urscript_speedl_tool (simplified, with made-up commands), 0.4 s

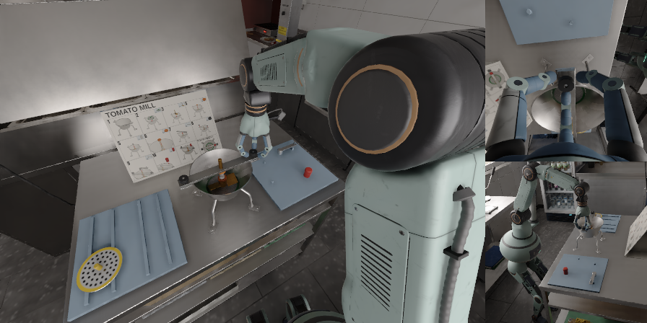R 37 420 462, 0 100 -1, -11 -1 -99, 36, tips 0 -26 146, 22 14 146, -22 13 147. Base. Camera 632, 0 71 70, 100 0 0

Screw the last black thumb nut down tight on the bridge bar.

speedl(in_tool([0.000, 0.000, 0.000, 0.00, 0.00, 0.03]), a=5)
rq_move(206)
set_thumb([0.000, 0.010, 0.003])
set_index([-0.008, -0.007, 0.003])
set_middle([0.012, -0.007, 0.000])
set_base([0.000, 0.000, 0.000])
